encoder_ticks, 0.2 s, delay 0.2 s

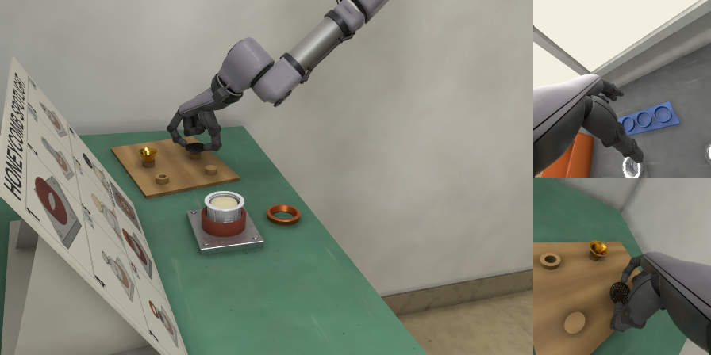R joints -34 44 79 -4 -34 92, 229 -648 30, 1 0 -100, 50 -87 1, 24, tips 15 20 108, 23 73 110, 5 45 64, -12 42 57, -28 39 51. L joints 24 24 90 24 -76 0, 593 425 256, 0 0 -100, -100 0 0, 96, tips 15 12 123, 26 -105 124, 5 -106 125, -16 -106 122, -40 -102 103. Torso joints 588. Base. Camera 656 225 437, -52 -74 -43, -83 55 6
1661,2545,2944,2001,1656,3093,24,15,20,108,23,73,110,5,45,64,-12,42,57,-28,39,51,2317,2323,3067,2323,1181,2046,96,15,12,123,26,-105,124,5,-106,125,-16,-106,122,-40,-102,103,588,0,0,2048

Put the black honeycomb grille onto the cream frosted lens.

1589,2570,3132,1988,1536,3135,8,16,25,107,23,68,108,5,45,64,-12,42,57,-27,40,51,2317,2323,3066,2323,1181,2045,96,15,12,123,26,-105,124,5,-106,125,-16,-106,122,-40,-102,103,588,0,0,2048
